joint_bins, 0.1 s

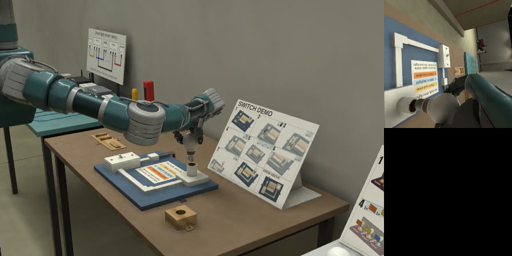R joints 67 45 -70 74 120 -71 -123, 607 -132 158, 44 35 -83, -62 79 0, 50, tips 15 14 124, 24 79 125, 6 79 125, -10 43 56, -22 42 51. Torso joints 776. Base. Camera -191 -1410 688, 51 81 -31, 85 -53 -1

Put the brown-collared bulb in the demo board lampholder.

128 127 128 127 128 128 128 92 128 128 128 128 128 128 128 128 128 128 128 128 128 128 128 128 128 128 128
